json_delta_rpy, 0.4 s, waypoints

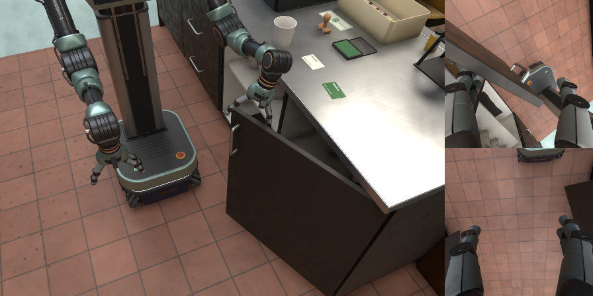R 588 -204 809, -9 -1 -100, 1 100 -1, 126, tips 0 -75 146, 12 74 147, -12 74 147. L 551 261 845, -3 -33 -94, -49 -82 30, 126, tips 0 74 145, 12 -75 146, -12 -73 147. Camera 1344 -199 1758, -59 27 -76, 40 92 2

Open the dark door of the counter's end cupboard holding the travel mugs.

{"right": {"position": {"x": 0.9, "y": -0.2, "z": -0.5}}, "left": {"position": {"x": 63.5, "y": -74.7, "z": -1.3}, "rotation": {"roll": -1.2, "pitch": -4.8, "yaw": -13.0}, "index": {"index_x": 0.0, "index_y": 3.5, "index_z": 1.8}, "middle": {"middle_x": 0.0, "middle_y": -0.1, "middle_z": -0.1}}}
